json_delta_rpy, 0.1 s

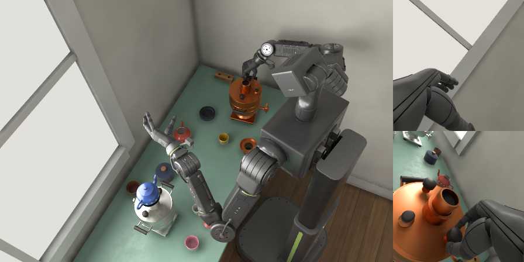R 517 -327 232, 1 2 -100, 62 79 2, 15, tips 12 20 104, 13 57 105, 5 37 59, -8 33 53, -18 33 48. L 454 277 639, 68 -73 2, -70 -65 -30, 81, tips 13 10 103, 18 -89 104, 3 -90 105, -11 -90 102, -24 -88 86. Base. Camera -231 704 1748, 41 -35 -84, -74 -66 -9

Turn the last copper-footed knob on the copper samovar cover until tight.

{"right": {"grip": 0.23, "thumb": {"thumb_x": -4.4, "thumb_y": -0.7, "thumb_z": 0.4}, "index": {"index_x": 3.6, "index_y": 0.2, "index_z": 0.2}}}
